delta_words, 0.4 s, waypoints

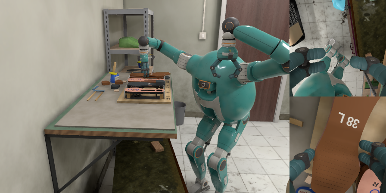R -7 380 1618, 2 100 6, 29 5 -96, 72, tips 0 -47 145, 12 42 146, -12 43 146. L 372 267 1028, 0 100 0, -98 0 21, 35, tips 0 27 130, 12 -26 131, -12 -26 131. Base. Camera 466, 0 33 95, 100 1 0

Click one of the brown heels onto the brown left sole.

R up 41 tipaway 0 open 18t500493500i500511500m500511500 L right 0t500500500i500501500m500501500 B500500500
